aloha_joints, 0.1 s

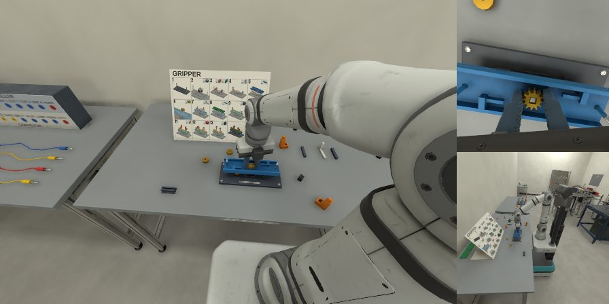R joints -18 -5 129 0 55 3, 376 104 66, 1 0 -100, 26 -97 0, 26. Torso joints 328. Base. Camera 3 156 524, 68 6 -73, 8 -100 0
[-0.317, -0.088, 2.253, 0.002, 0.967, 0.052, 0.24, 0.328, 0.000, 0.000, 0.000]

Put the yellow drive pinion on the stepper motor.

[-0.317, -0.088, 2.253, 0.002, 0.967, 0.052, 0.38, 0.328, 0.000, 0.000, 0.000]
